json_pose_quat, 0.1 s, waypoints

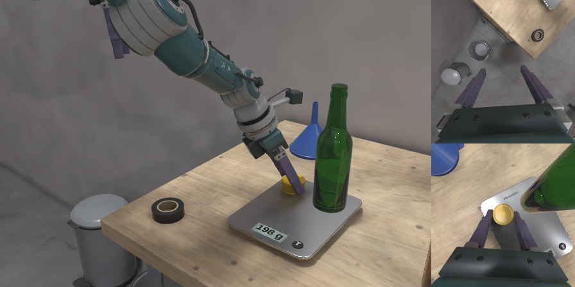R 332 -398 40, 39 -25 -88, -54 -84 0, 46. L 237 -29 273, 0 -15 -99, -71 -70 11, 80. Camera -292 -763 446, 68 61 -41, 66 -75 -4
{"right": {"position": [0.332, -0.398, 0.040], "rotation": [0.066, 0.931, -0.273, 0.231], "gripper": 0.046}, "left": {"position": [0.237, -0.029, 0.273], "rotation": [0.070, 0.922, -0.380, 0.030], "gripper": 0.080}}

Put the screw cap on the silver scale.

{"right": {"position": [0.332, -0.397, 0.034], "rotation": [0.065, 0.934, -0.265, 0.232], "gripper": 0.061}}
